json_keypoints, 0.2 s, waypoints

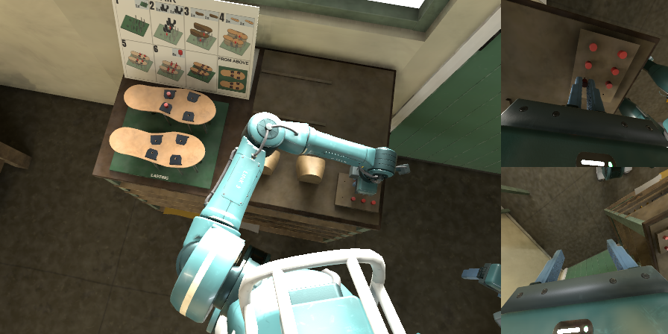R 327 -362 1038, 0 -1 -100, 0 100 -1, 80. L 458 -13 894, 1 1 -100, -95 -31 -1, 10. Base. Camera 97 150 1951, 23 12 -97, 48 -88 0
{"right": {"points": [327.6, -360.4, 1157.9, 327.4, -412.0, 1038.5, 327.6, -311.5, 1037.4]}, "left": {"points": [457.6, -14.5, 1014.5, 444.0, -18.1, 894.4, 472.7, -8.8, 894.6]}, "base": [0.0, 0.0, 0.000]}

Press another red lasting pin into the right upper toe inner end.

{"right": {"points": [327.4, -360.2, 1157.9, 327.3, -411.8, 1038.5, 327.5, -311.3, 1037.4]}, "left": {"points": [455.6, -0.4, 1051.4, 446.8, -2.2, 931.3, 465.8, 3.9, 931.5]}, "base": [0.0, 0.1, 0.000]}
